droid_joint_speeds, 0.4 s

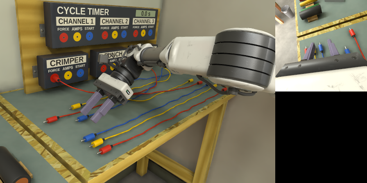R joints -61 108 99 114 121 98 -117, 763 191 75, 34 69 -64, 90 -45 -1, 42. Torso joints 627. Base. Camera 474 673 378, 29 -88 -38, -93 -35 9

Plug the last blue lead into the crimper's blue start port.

[0.05, -0.02, 0.11, -0.03, -0.03, 0.05, -0.18, 0.62, 0.000, 0.000, 0.000, 0.000]
